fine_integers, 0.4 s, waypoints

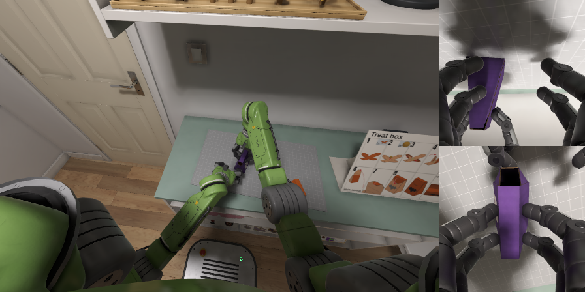R 525 -43 889, -10 3 -99, 31 95 0, 23, tips 19 -21 146, 18 18 145, -18 19 145, -18 -22 145. L 459 17 853, 66 -17 -73, 25 97 0, 60, tips 18 38 146, 18 -38 146, -18 -38 147, -18 38 146. Base. Camera 105 11 1532, 58 9 -81, 15 -99 0
52541,-4295,88948,-4782,-29995,-223,2277,1887,-2083,14598,1842,1795,14545,-1842,1891,14528,-1842,-2215,14545,45905,1693,85332,2984,23781,-1159,5996,1832,3792,14647,1842,-3805,14643,-1842,-3758,14651,-1842,3814,14647,0,0,0

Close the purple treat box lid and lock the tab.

52545,-4308,88929,-4784,-30003,-214,832,1885,-1773,14511,1842,1334,14401,-1842,1455,14411,-1842,-1776,14422,47306,1243,85928,2979,23792,-1158,5931,1832,3854,14645,1842,-3785,14647,-1842,-3748,14668,-1842,3803,14654,-3,-4,-3
